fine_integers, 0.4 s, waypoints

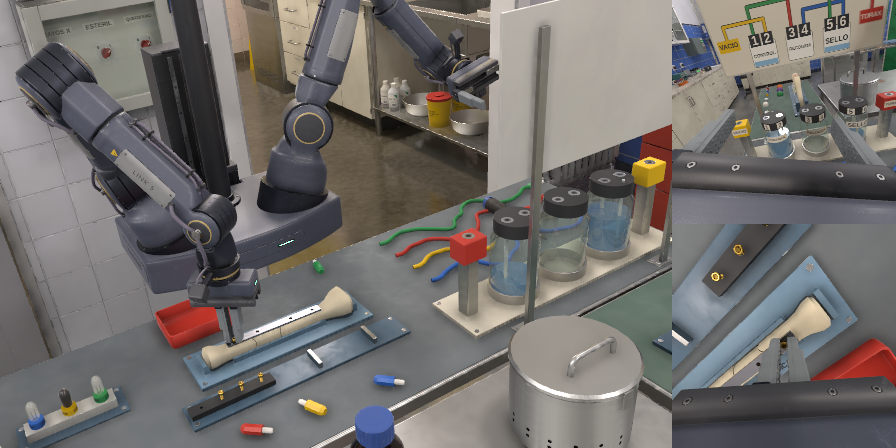R 421 -165 50, 0 0 -100, -61 -79 0, 8. L 318 544 299, 100 -4 -8, -6 -96 -28, 110. Base. Camera 1340 -429 741, -78 41 -47, 51 86 -9
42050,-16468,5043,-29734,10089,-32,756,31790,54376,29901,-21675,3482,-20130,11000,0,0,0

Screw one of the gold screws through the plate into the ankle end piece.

42083,-16557,5099,-21753,22636,-31,0,31792,54383,29895,-21660,3491,-20140,11000,-7,-2,2
